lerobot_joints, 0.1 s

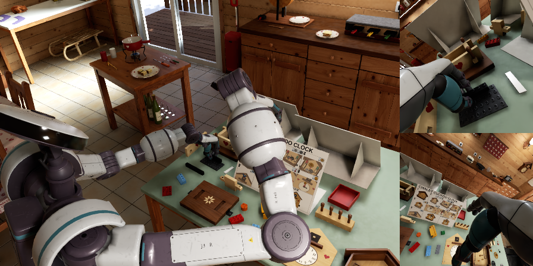R joints 96 37 -55 108 61 -105 57, 684 -116 568, 0 0 -100, 100 0 0, 119, tips 21 -14 152, 30 130 154, 6 130 155. L joints 48 35 -30 68 28 -55 26, 857 425 36, 6 1 -100, -98 -20 -6, 10, tips 21 -42 153, 34 -72 155, 9 -73 155. Torso joints 551. Base. Camera -38 -861 1295, 44 69 -58, 80 -59 -9
{"right_j1.pos": 96.4, "right_j2.pos": 37.4, "right_j3.pos": -54.8, "right_j4.pos": 108.0, "right_j5.pos": 61.2, "right_j6.pos": -105.2, "right_j7.pos": 56.5, "right_grip.pos": 100, "right_thumb_x.pos": 21.3, "right_thumb_y.pos": -13.6, "right_thumb_z.pos": 151.9, "right_index_x.pos": 30.0, "right_index_y.pos": 129.6, "right_index_z.pos": 153.6, "right_middle_x.pos": 5.7, "right_middle_y.pos": 130.3, "right_middle_z.pos": 154.5, "left_j1.pos": 48.2, "left_j2.pos": 35.0, "left_j3.pos": -30.1, "left_j4.pos": 68.3, "left_j5.pos": 27.9, "left_j6.pos": -54.6, "left_j7.pos": 26.2, "left_grip.pos": 8, "left_thumb_x.pos": 21.1, "left_thumb_y.pos": -42.3, "left_thumb_z.pos": 153.0, "left_index_x.pos": 33.7, "left_index_y.pos": -72.1, "left_index_z.pos": 155.2, "left_middle_x.pos": 9.1, "left_middle_y.pos": -73.2, "left_middle_z.pos": 154.6, "t1.pos": 551.1, "forward.pos": 0.0, "left.pos": 0.0, "turn_left.pos": 0.0}

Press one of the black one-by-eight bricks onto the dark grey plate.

{"right_j1.pos": 96.4, "right_j2.pos": 37.4, "right_j3.pos": -54.8, "right_j4.pos": 108.1, "right_j5.pos": 61.2, "right_j6.pos": -105.2, "right_j7.pos": 56.5, "right_grip.pos": 100, "right_thumb_x.pos": 21.2, "right_thumb_y.pos": -13.5, "right_thumb_z.pos": 151.9, "right_index_x.pos": 30.0, "right_index_y.pos": 129.5, "right_index_z.pos": 153.6, "right_middle_x.pos": 5.7, "right_middle_y.pos": 130.2, "right_middle_z.pos": 154.5, "left_j1.pos": 48.2, "left_j2.pos": 34.9, "left_j3.pos": -30.1, "left_j4.pos": 68.1, "left_j5.pos": 27.9, "left_j6.pos": -54.6, "left_j7.pos": 26.2, "left_grip.pos": 0, "left_thumb_x.pos": 24.0, "left_thumb_y.pos": -63.9, "left_thumb_z.pos": 145.6, "left_index_x.pos": 31.5, "left_index_y.pos": -60.3, "left_index_z.pos": 151.1, "left_middle_x.pos": 8.7, "left_middle_y.pos": -63.8, "left_middle_z.pos": 150.8, "t1.pos": 551.1, "forward.pos": 0.0, "left.pos": 0.0, "turn_left.pos": 0.0}
